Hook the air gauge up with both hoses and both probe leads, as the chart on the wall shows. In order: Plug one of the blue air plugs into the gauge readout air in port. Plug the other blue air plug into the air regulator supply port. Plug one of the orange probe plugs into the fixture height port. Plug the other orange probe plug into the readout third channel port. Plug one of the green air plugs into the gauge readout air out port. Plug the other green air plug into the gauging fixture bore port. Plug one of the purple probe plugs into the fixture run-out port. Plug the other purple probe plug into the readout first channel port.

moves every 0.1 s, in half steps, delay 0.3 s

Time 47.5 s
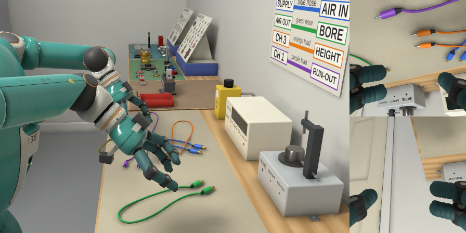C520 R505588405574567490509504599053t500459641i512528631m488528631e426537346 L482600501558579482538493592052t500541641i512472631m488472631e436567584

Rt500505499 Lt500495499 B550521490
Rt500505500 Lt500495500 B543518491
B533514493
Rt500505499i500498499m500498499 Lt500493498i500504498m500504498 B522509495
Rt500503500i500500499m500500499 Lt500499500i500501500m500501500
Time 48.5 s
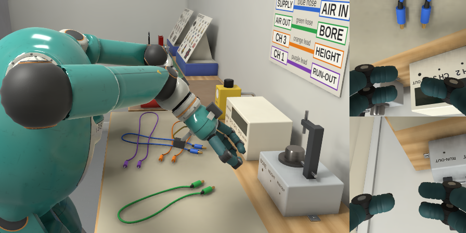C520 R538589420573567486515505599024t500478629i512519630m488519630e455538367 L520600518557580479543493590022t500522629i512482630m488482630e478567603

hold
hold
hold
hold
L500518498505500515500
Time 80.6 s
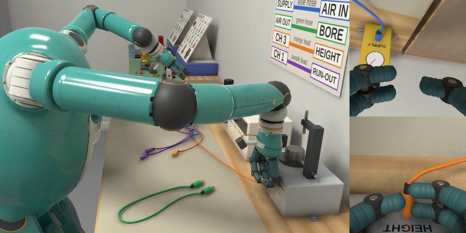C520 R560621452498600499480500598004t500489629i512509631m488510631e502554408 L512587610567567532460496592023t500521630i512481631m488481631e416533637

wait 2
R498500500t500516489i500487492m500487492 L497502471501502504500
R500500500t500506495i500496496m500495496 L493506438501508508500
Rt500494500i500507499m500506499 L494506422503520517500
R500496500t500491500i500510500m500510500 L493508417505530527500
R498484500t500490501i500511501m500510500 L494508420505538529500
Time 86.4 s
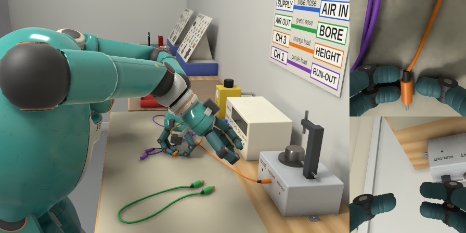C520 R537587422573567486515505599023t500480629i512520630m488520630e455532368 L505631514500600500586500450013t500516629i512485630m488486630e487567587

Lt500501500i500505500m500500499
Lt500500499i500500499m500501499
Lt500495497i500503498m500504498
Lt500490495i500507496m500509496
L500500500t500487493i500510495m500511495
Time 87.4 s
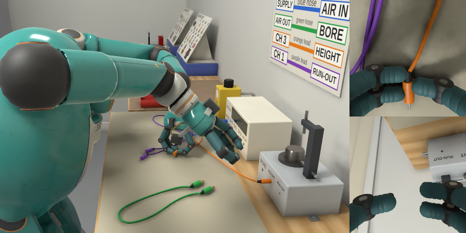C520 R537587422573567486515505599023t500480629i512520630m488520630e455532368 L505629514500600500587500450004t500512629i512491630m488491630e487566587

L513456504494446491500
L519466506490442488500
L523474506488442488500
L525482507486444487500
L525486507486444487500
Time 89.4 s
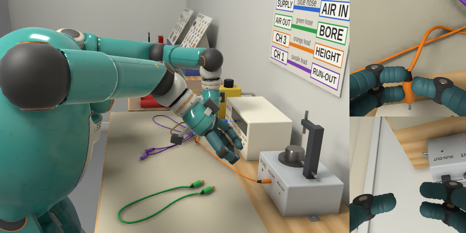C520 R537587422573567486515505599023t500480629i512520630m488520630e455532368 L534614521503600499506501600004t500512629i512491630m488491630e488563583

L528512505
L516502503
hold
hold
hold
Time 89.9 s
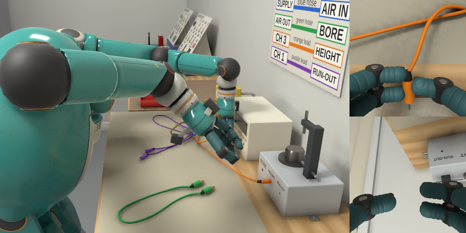C520 R537587422573567486515505599023t500480629i512520630m488520630e455532368 L544620522500600500494500600004t500512629i512491630m488491630e490565575

L512502502499502496500t500486491i500511494m500513493
L522504504499504492500t500484489i500513493m500515492
L520504504i500514492m500515491
L516502501t500483488
L514500501m500516491
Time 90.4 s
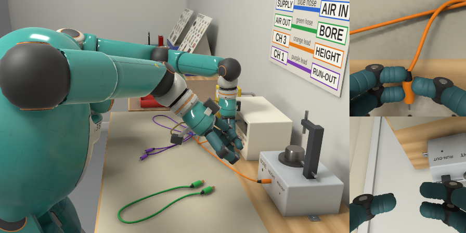C520 R537587422573567486515505599023t500480629i512520630m488520630e455532368 L546620523502600500495500600004t500512629i512491630m488491630e490565574

L512500500
hold
L506500501
hold
hold
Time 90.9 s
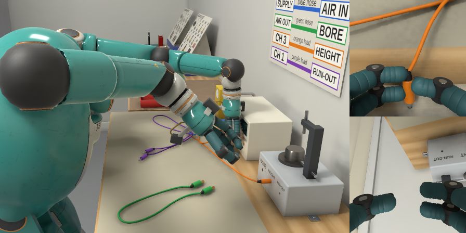C520 R537587422573567486515505599023t500480629i512520630m488520630e455532368 L549621523503600500496500600003t500512629i512491630m488491631e491565572

L510498502
L514498503
L514498501
L518498503
L522500504
L522500504
L516500501
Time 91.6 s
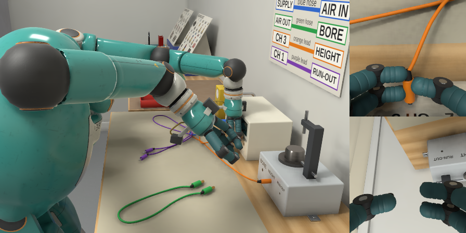C520 R536587422573567486515505599023t500480629i512520630m488520630e455532368 L550621523503600500496500600003t500512629i512491630m488491631e491564571

hold
hold
hold
L510500502
L506500501
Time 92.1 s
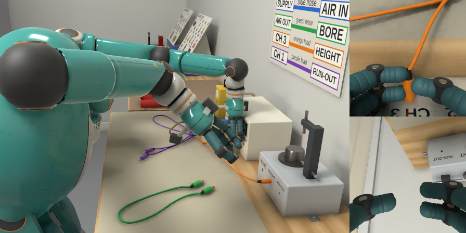C520 R536586422573567486515505599023t500480629i512520630m488520630e455532368 L552621523503600500496500600003t500512629i512492630m488491631e491564569

L502500500
L498500500e501494506
L498500500
L498500500
hold
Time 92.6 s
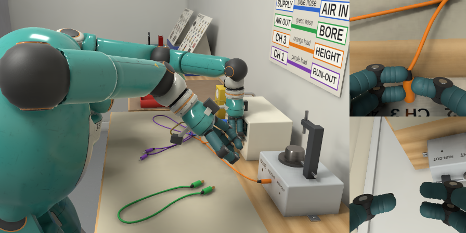C520 R537587422573567486515505599023t500480629i512520630m488520630e455532368 L552621523504600500496500600003t500512629i512492630m488491631e491564570

hold
R489506525500498502500 L500500500t500485489i500512493m500514491
R478512551499494508500 L502500498t500494495i500503497m500504496
R474516566494486519500 Lt500505500i500493500m500493499
R473518570493476529500 L502498500t500509502i500489501m500489500
R473518568492468533500e548502525 L500486500t500509502i500488501m500489500
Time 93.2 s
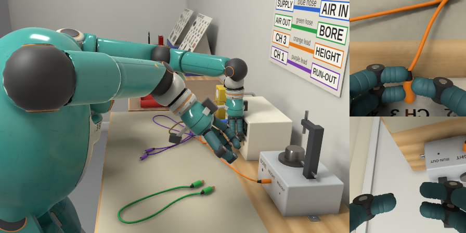C520 R535588425572568487514505599023t500480629i512520630m488520630e456532368 L551621523504600500496500600003t500512629i512492630m488491631e491563571

R474520564490462531500e544502526 L494470501500500498500t500507501i500493501
R476524563487460526500e546504527 L487454506498498487500t500502499m500498500
R477526561487458524500e547510531 L484442511496496475500
R477528559487460528500e551512534 L480452523493496462500
R482528554486464530500 L477460528490498453500t500499500
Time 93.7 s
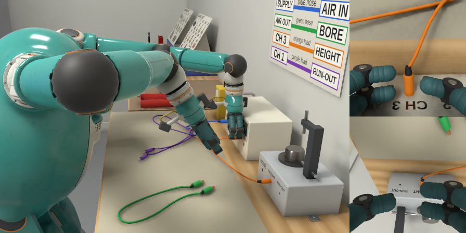C520 R527593444554584497484514598023t500480629i512520630m488520630e470535375 L551616523506600500496500600024t500522630i512480631m488480630e492562572

R485530550486464534500 L475468536489496449500
R485536546489466539500 L474474540488496445500
R489544539492470541500 L471478548488496445500
R492552531495472540500 L468480555489496449500
R496552520499480530500 L463480568493492460500
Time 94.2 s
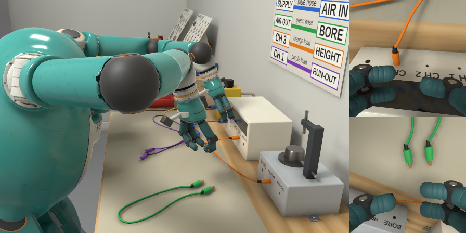C520 R522601458531595501449516585023t500480629i512520630m488520630e485538385 L547604530541591495494509599023t500521629i512480631m488481630e484560596

R499548508501488516500 L461476582497488471500
R500530502 L459474590501486484500
R500510500 L458476594505484497500
L460478596508484503500e432452549
L462480597508482503500e431448542
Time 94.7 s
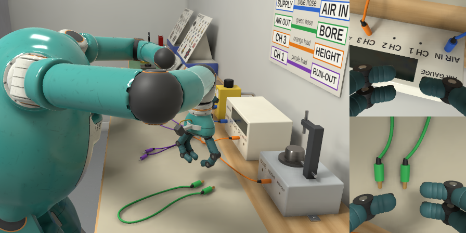C520 R519615465499600500429500570023t500480629i512520630m488520630e494546395 L537597550577564494492519598023t500520629i512480631m488481630e464564620

L462482595509482506500
L460486594511482508500
R500500500 L462486595514480511500
L463488593516480513500
L465488593515484509500
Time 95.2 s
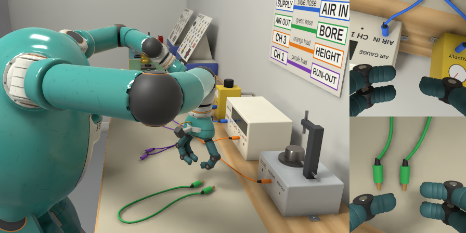C520 R519616465500600500429500570023t500480629i512520630m488520630e494547395 L526592574575565509478512597023t500520629i512480631m488481630e444552633

L462488595513486504500
L467490581510490500500
L474494564506494499500
L485496538
hold
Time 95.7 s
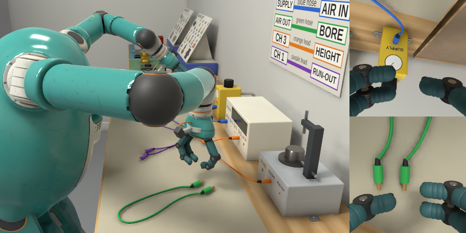C520 R519616465500600500429500570023t500480629i512520630m488520630e494547395 L514588603567568530461497592023t500520629i512480631m488481630e425539638

hold
hold
L500500500
R496508497
R492528490
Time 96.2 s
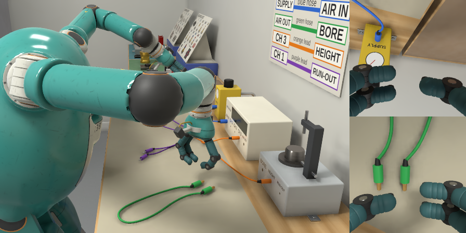C520 R519616465500600500429500570023t500480629i512520630m488520630e494547395 L512587609566567533460495591023t500520629i512480631m488481630e416533637

R488544486
R490544488
R495538495
R495530503
R492522509
R490518510e506504509
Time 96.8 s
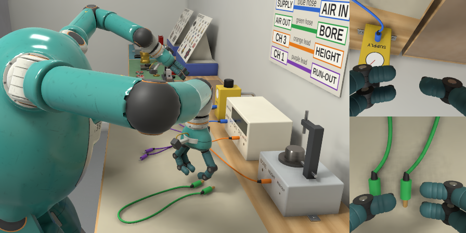C520 R517624463500600500429500570023t500480629i512520630m488520630e493550393 L512587609566567533460495591023t500520629i512480631m488481630e416533637

R490516510
R492512511
R495510507
R497506504
hold
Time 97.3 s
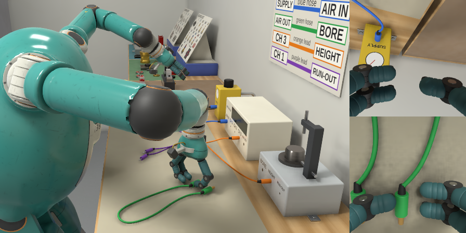C520 R515630465500600500429500570023t500480629i512520630m488520630e494553395 L512587609566567533460495591023t500520629i512480631m488481630e416533637

hold
Rt500504500i500498500m500498500
Rt500506500i500495500m500495500
hold
Ri500495500m500495500
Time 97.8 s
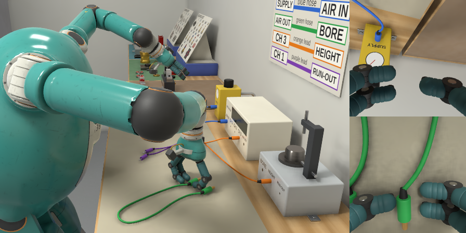C520 R514631466500600500429500570023t500480629i512520630m488520630e495554396 L512587609566567533460495591023t500520629i512480631m488481630e416533637

Rt500502500i500495500m500495500
Rt500502500i500495500m500495500
Rt500497500i500495500m500501500
Ri500495500
Rt500498500i500495500
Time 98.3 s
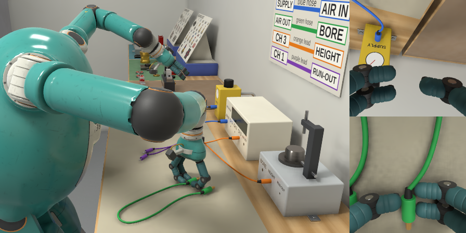C520 R514631466500600500429500570012t500485629i512514630m488514631e494554396 L512587609566567533460495591023t500520629i512480631m488481630e416533637

Ri500495500
Ri500495500
Ri500495500
Ri500494500
hold
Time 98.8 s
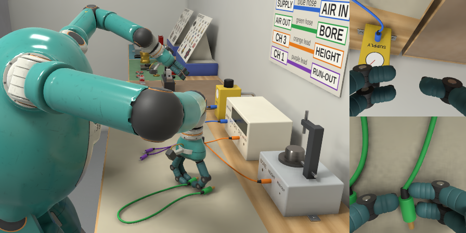C520 R514631466500600500429500570013t500483630i512509631m488515631e494554396 L512587609566567533460495591023t500520629i512480631m488481630e416533637

Rt500503499i500498499m500499500
Rt500508496i500495496m500495498
Rt500513493i500491494m500491496
Rt500515492i500489493m500490495
Rm500490495
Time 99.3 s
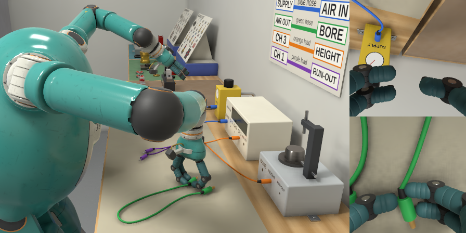C520 R514631466500600500429500570012t500482630i512505632m488515631e495554396 L512587610566567533460495591023t500520629i512480631m488481630e416533637

R500488498i500488493
R500470500
R501442504501504494500
R502420509502508488500
R505416517508512477500
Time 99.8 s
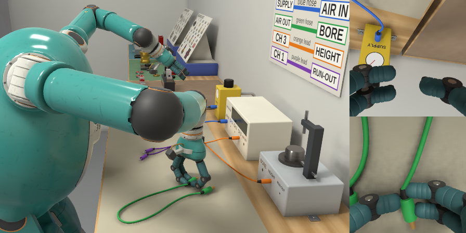C520 R514630465500600500429500570008t500485629i512506631m488513630e494554395 L512587609566567533460495591023t500520629i512480631m488481630e416533637

R509426530514516466500
R515442539520518459500
R518460546524520456500
R521474555530520457500
R523484561533518461500
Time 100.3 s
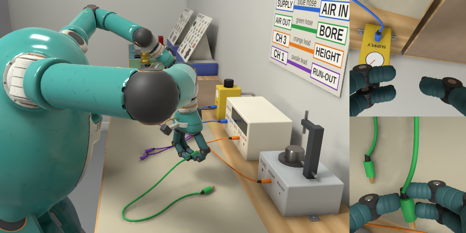C520 R516611470518598506436507577008t500485629i512506631m488513630e492545393 L512587609567567533460495591023t500520629i512480631m488481630e416533637

R530496569530520479500e528530538
R537508578526522501500
R539516574512520525500
R534522561496516544500
R531524552485514550500
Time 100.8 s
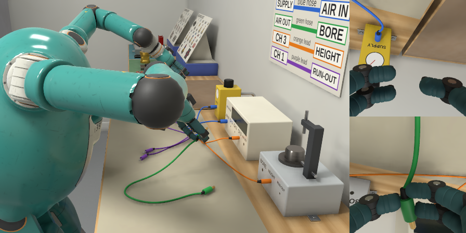C520 R523604486553582524455503589008t500485629i512506631m488513630e496549398 L511587609566567533460495591023t500520629i512480631m488481630e416533637

R530528546480514551500
R536532539479512549500
R541538532480510543500
R543542522484508530500
R546544513
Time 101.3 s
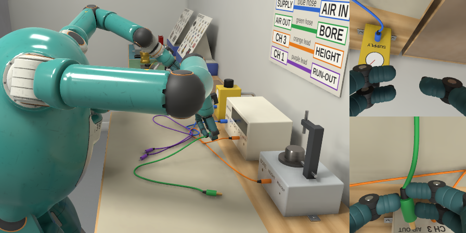C520 R532611502522597512472495596008t500485629i512506631m488513630e506552422 L512587609566567533459495591023t500520629i512480631m488481630e416533637

R544534506
R534520502500502498500
R522506500
hold
hold
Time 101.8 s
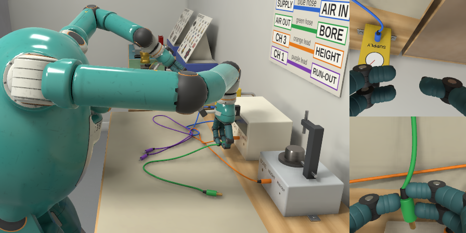C520 R542621508499600500478500598008t500485629i512506631m488513630e509558441 L512587609566567533460495591023t500520629i512480631m488481630e416533637

hold
hold
hold
hold
hold
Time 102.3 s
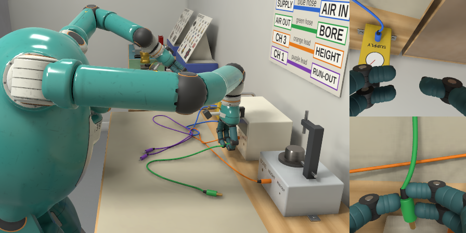C520 R545622508500600500479500598008t500485629i512506631m488513630e509558443 L512587609566567533460495591023t500520629i512480631m488481630e416533637

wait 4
R502500502500514500500
R503500505500528498500
R503500505500532498500
R501500504502530498500
R504500503502518498500
R506500501500506500500
hold
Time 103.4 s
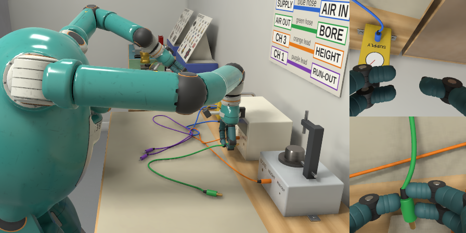C520 R545622509501600500495500600008t500485629i512506631m488513630e509558443 L512587609566567533460495591023t500520629i512480631m488481630e416533637

hold
hold
R508498499t500517490i500485490m500487493
R514498501500500498500t500518488i500484489m500486492
R516498503
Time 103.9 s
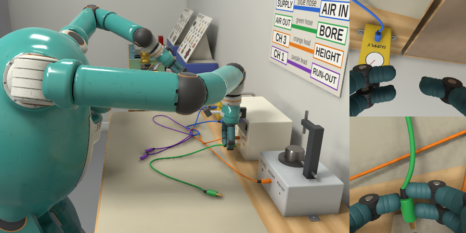C520 R546622509502600500504500600008t500485629i512506631m488513630e508559444 L512587609566567533460495591023t500520629i512480631m488481630e416533637

R514500503i500483489
R512500500
R512500500
hold
hold
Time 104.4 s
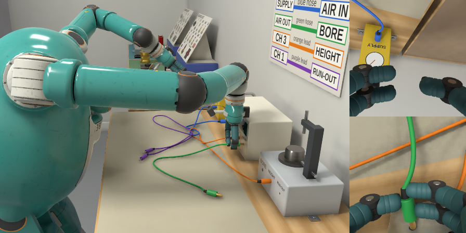C520 R549622509502600500504500600007t500486629i512506631m488513630e508558446 L512587609566567533460495591023t500520629i512480631m488481630e416533637

hold
hold
R510500500
R514500501
R516500503
R518500501
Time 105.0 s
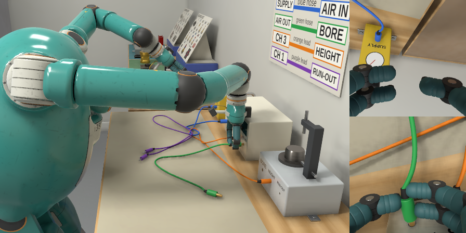C520 R550622509502600500504500600007t500486629i512506631m488513630e508559447 L511587609566567533460495591023t500520629i512480631m488481630e416533637

R522500500
R524500500
R524500500
hold
hold
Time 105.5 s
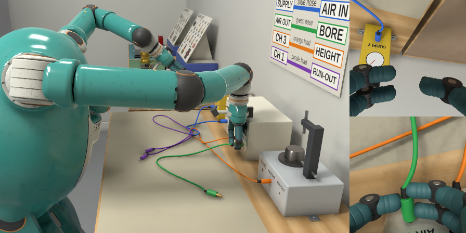C520 R552622510502600500503500600007t500486629i512506631m488513630e508559449 L511587609567567533460495591023t500520629i512480631m488481630e416533637

R510500500t500516490i500486490m500488493
R500500498t500508495i500496495m500495497e500490498
R498500498t500498500i500508499m500504500e500492502
R500500500499500504500t500494501i500513499m500506500e501498506
R500502500499476506500t500493501i500513499m500506500
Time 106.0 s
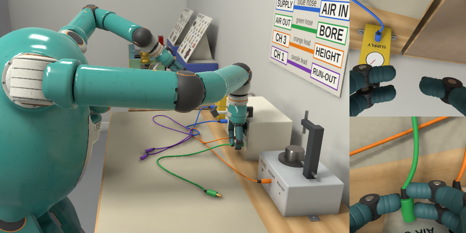C520 R552622510504600501501499600007t500486629i512506631m488512630e508559448 L511587609567567533460495591023t500520629i512480631m488481630e416533637

R502504498499454506500i500510500m500506500
R502502498499466504500t500498500i500503500
Ri500500501m500503501
Rt500501500
hold
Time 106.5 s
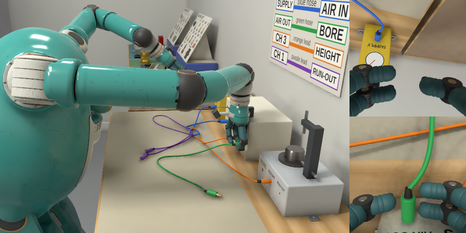C520 R552622509501600501480500598023t500479630i512520630m488518630e508558448 L512587609566567533460495591023t500520629i512480631m488481630e416533637

Rt500505500i500496500m500498501
Rt500505500i500495500m500497501
Ri500495500m500496501
Rt500503500i500495500m500495500
R500500500t500503500i500495500m500495500
Rt500498500i500495500m500495500
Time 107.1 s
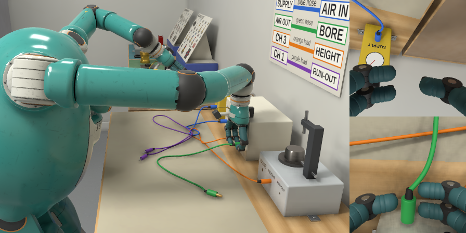C520 R552622509500600501479499598018t500483629i512517631m488517630e508558448 L512587609566567533460495591023t500520629i512480631m488481630e416533637

Ri500494499m500498500
Ri500494499m500501500
Ri500494499
Ri500494499m500501500
Ri500494499
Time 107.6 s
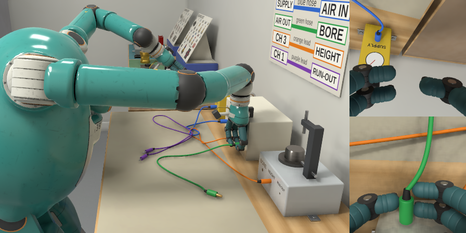C520 R552623509500600500479500598012t500483630i512512632m488512631e508558449 L512587609566567533460495591023t500520629i512480631m488481630e416533637

Rt500506498i500496497m500496498
Rt500513494i500491494m500491495
Rt500518489i500486490m500486492
Rt500519488i500484490m500486492
R504498501
R506498501
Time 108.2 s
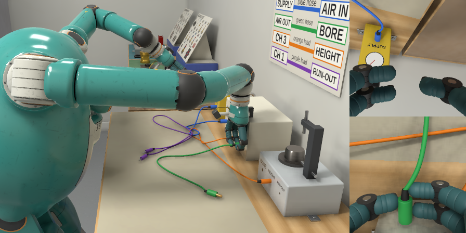C520 R552623509500600500479500598009t500484629i512509631m488511630e508558449 L512587609566567533460495591023t500520629i512480631m488481630e416533637

R508496501
R512496502
R514498503
R516498503
R516496503
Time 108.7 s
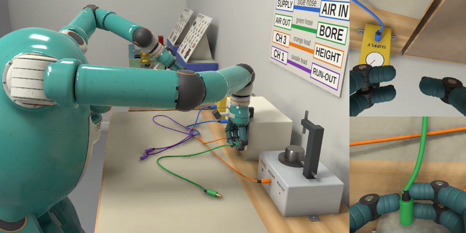C520 R552623509500600500479500598007t500485629i512508630m488510629e508558449 L511587609567567533460495591023t500520629i512480631m488481630e416533637

R518494501
hold
R516496501
hold
hold
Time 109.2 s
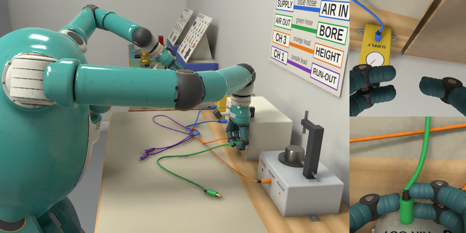C520 R553623509500600500479500598007t500486629i512508630m488510630e508558450 L511587609567567533460495591023t500520629i512480631m488481630e416533637

R512496502
R506496501
R502498500
R498498500
R496496499
R498496500500498502500
hold
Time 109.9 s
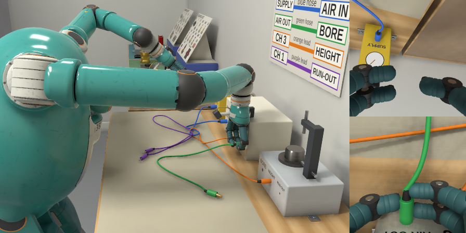C520 R553623509501600500479500598007t500486629i512508630m488510630e508558449 L512587609566567533460495591023t500520629i512480631m488481630e416533637

hold
R500498500m500486492
R502498498t500512492i500491494m500491495
Rt500502498i500502498m500501499
R502496498t500495500i500511500m500508500
R500484498t500494500i500511500m500509500
